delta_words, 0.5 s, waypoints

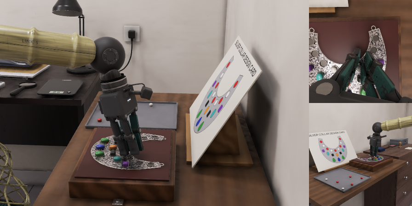R -56 459 926, 23 97 -10, -39 0 -92, 13. Base. Camera 1380, 0 35 94, 100 -1 0

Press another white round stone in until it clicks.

R right 1 up 2 open 15
